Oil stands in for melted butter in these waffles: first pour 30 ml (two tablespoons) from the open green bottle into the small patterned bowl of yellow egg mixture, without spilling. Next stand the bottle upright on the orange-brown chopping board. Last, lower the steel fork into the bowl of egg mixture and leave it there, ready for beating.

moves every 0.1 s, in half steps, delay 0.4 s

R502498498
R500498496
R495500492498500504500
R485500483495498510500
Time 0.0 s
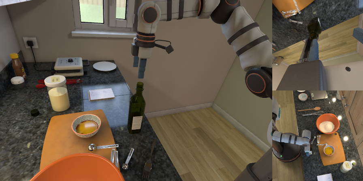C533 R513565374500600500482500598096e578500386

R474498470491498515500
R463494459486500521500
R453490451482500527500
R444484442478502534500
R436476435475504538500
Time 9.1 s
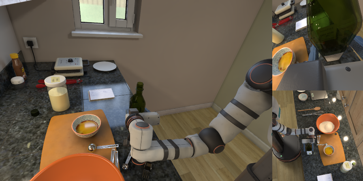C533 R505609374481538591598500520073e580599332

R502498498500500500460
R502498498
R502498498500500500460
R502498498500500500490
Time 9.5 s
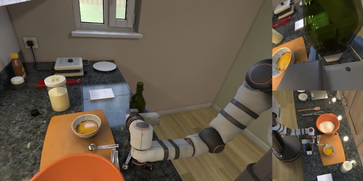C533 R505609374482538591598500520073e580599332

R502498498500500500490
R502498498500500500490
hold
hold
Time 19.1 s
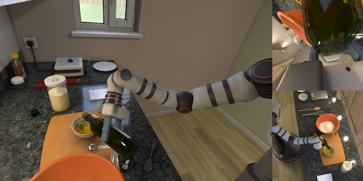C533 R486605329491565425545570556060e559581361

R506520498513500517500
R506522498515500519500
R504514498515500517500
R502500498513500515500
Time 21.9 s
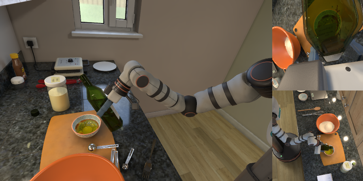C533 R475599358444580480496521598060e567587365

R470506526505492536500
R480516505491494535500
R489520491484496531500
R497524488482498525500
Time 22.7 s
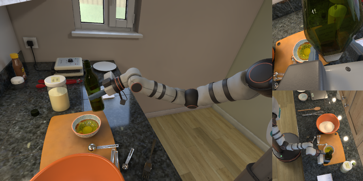C533 R460599380413548487481492598060e574586376

R504508498
R504504498
R504500498502500502536
R504498498
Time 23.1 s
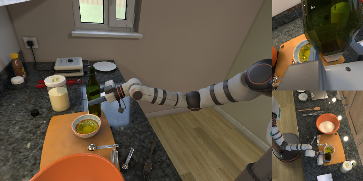C533 R460606379409538483482500598060e577589375

hold
R502498498500500500500
R502500498
hold
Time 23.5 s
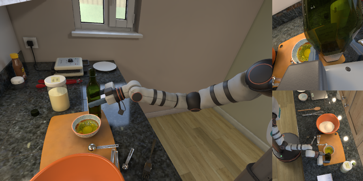C533 R460608379409538483482500598060e577589375

hold
hold
hold
R515496493
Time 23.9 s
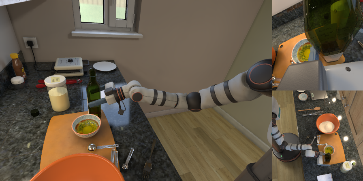C533 R460607379409537483482500598096e577589375

R529492490
R543484493
R554480498498500500500
R562478502492504499500
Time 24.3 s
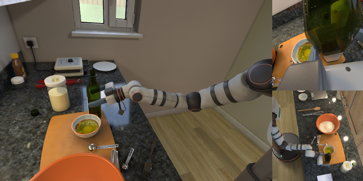C533 R460608379409538483482500598096e577589375

R560476500484506497493
R545480489467512492500
R524486480449520488486
R508492471435526481500
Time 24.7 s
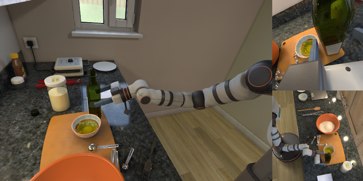C533 R468605378409538484482500598096e587589381

R502500466430528475493
R505506462430528473500
R511510459432528469493
R519514455434528463500
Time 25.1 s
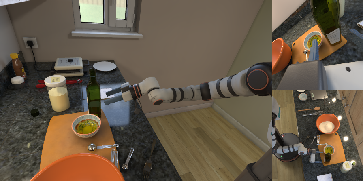C533 R478601376409539484494525597082e596584390

R527520454439526462494
R535524452445526458500
R544528451449526454493
R554530452453526451500
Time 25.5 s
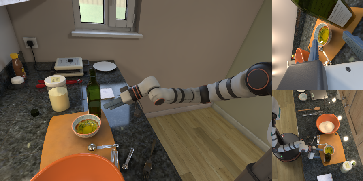C533 R479602368415548480524569568068e593587387

R561532454460526449494
R571534457468524446500
R579534461472524444494
R587532466480524444500
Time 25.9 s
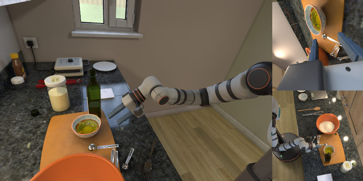C533 R487608358427563473558577525055e592589384

R590530472486522445495
R592528478492520445500
R587526486497518452497
R569528489499512464500
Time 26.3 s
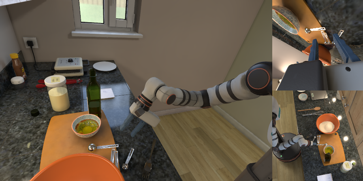C533 R502615349450580467586550492043e593590383

R549530491500508474500
R528530494501504484500
R512526495
R504516496
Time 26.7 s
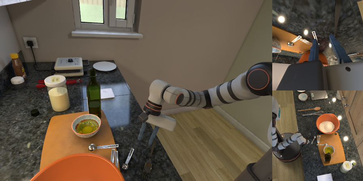C533 R522621345479592467596512473035e595590383

R502508498
R502504498
hold
hold
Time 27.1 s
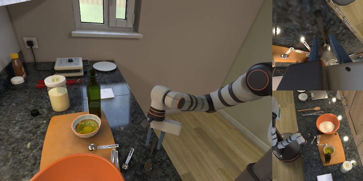C533 R529627344489594467595500470035e598594379

hold
hold
R496500498
hold
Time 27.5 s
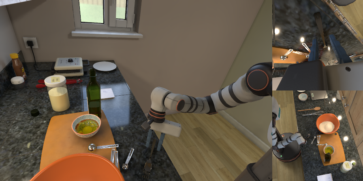C533 R529628344489594467595500470035e599594378

hold
R500500498
hold
hold
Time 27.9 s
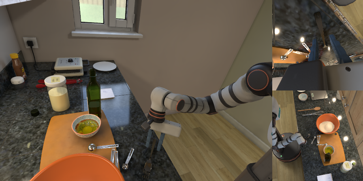C533 R529628344489594467595500470035e598595378

R506504494500502498496
R513510493500504498492
R513514493
R511516493500502500491
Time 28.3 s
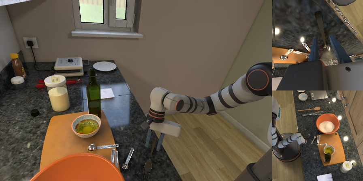C533 R528628344489594467595500470035e598595378

R508516495
R504512496
R502508496
R500504498
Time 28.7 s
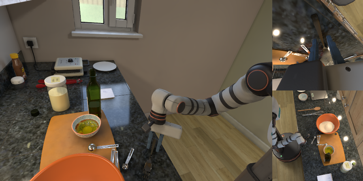C533 R530630343490594467595500468027e600596376

R500502498
hold
hold
R500502498500500500476
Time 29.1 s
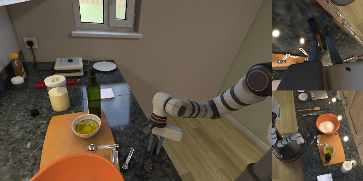C533 R532633342489594467595499468024e602597374

hold
hold
hold
hold
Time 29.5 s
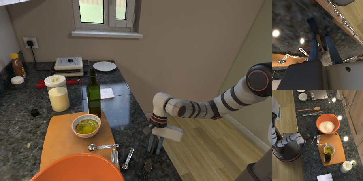C533 R532633342489594467595500468024e602597374

hold
hold
hold
R498484500
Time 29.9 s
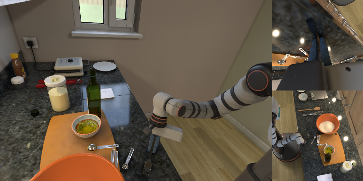C533 R532633342489594467595500468008e602597374

R494466504502500500500
R485456507502502502500
R473452512502504506500
R450458521505508512500
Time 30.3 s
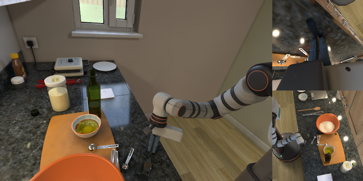C533 R532633342489594467595500468008e602597374

R426466531507512519500
R409470538511516521500
R403472545512520523500
R400470549516522523500
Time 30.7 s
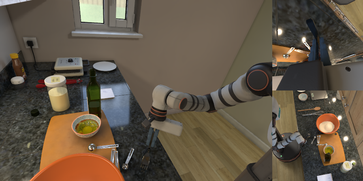C533 R528624344487594469594502466008e598592381

R402468553519524521500
R404464551521526518500
R408460550523528514500
R419458544528530508500
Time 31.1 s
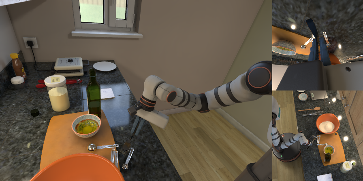C533 R509617353470593477588518456008e588592377

R429458535530530502500
R448462520528532494500
R467468510529532486500
R488478499525530484500
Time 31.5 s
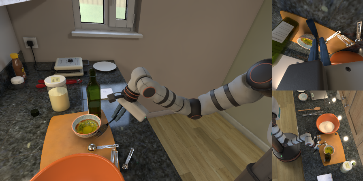C533 R488610365457590498575535444008e572591364

R503486492521528483500
R513494493517524485500
R515500493511518489500
R510500495504510494500
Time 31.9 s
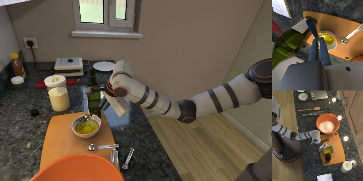C533 R475602371464590526563544436008e556581348

hold
hold
hold
hold
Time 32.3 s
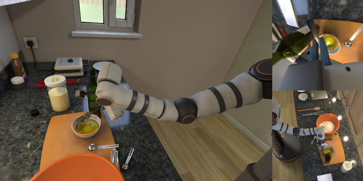C533 R477601370480588542556546431008e551574340

R504500498
hold
R504498500
hold
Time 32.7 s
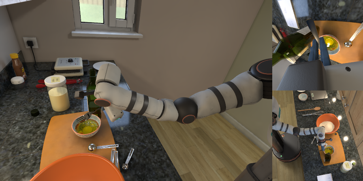C533 R477601370482588543555545430008e550574339

R504498498
hold
R504506498
R504522498502500500500
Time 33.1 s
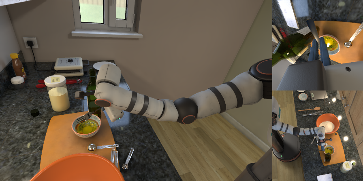C533 R477601370482588543555545430008e551574340

R504538498
R504546498
R506544500
R506536500
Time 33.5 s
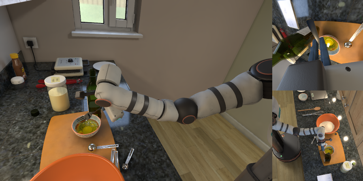C533 R477602370482588543556545430008e551574340

R504526500
R502516498
R502510498
hold
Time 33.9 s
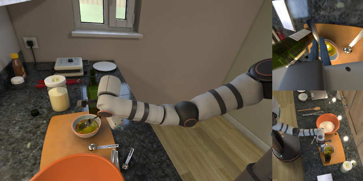C533 R478611370482588544556546431008e553578340

R504500498500500500522
hold
R502498498
hold
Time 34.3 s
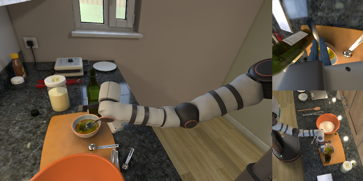C533 R478616370482588544556546431008e554579340

hold
hold
hold
hold
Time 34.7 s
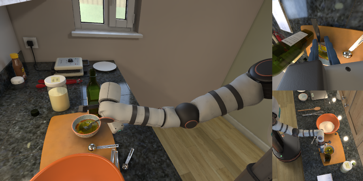C533 R478616370482588543556546431031e554579340

R502490498
R502480498
R502470496
R503460492
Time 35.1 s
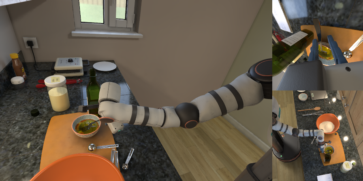C533 R478616370482588543556546431030e554579340

R505446488
R507436484
R509432483
R509434485
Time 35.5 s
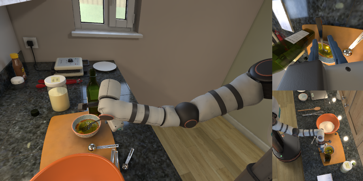C533 R478613370482588543556546431030e553578340

R507448486
R505462490
R504480494
hold
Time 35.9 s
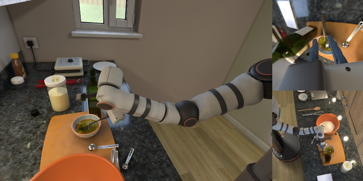C533 R479599367481588543556546431030e551575338

hold
hold
hold
hold
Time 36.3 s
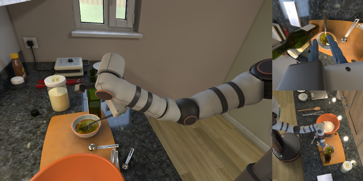C533 R480591365482588543556546431030e550572337

hold
hold
hold
hold
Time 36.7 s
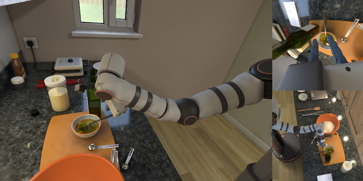C533 R480591365482588543556546431030e550572336

hold
hold
hold
hold
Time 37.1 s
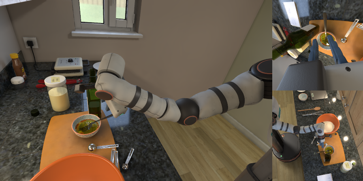C533 R480591365482588543556546431030e550572336

hold
hold
hold
hold
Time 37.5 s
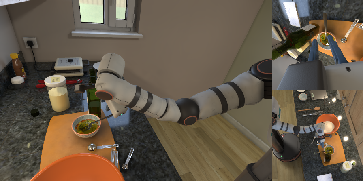C533 R480591365482588543556546431030e550572336

hold
hold
hold
hold
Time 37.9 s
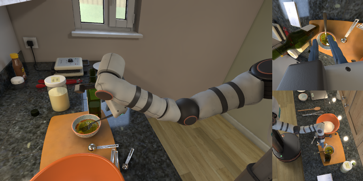C533 R480591365482588543556546431030e550572336

hold
hold
hold
hold
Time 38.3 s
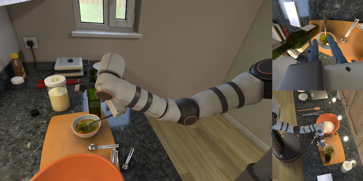C533 R480591365482588543556546431030e550572336

hold
hold
hold
hold
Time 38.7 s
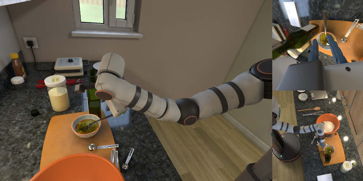C533 R480591365482588543556546431030e550572336

hold
hold
hold
hold
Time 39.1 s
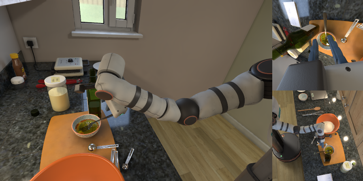C533 R480591365482588543556546431030e550572336

hold
hold
hold
hold
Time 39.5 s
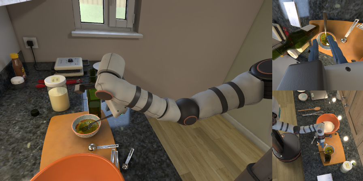C533 R480591365482588543556546431030e550572336

hold
hold
hold
hold
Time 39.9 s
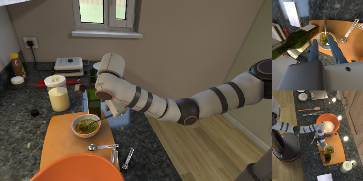C533 R480591365482588543556546431030e550572336

hold
hold
hold
hold
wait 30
done
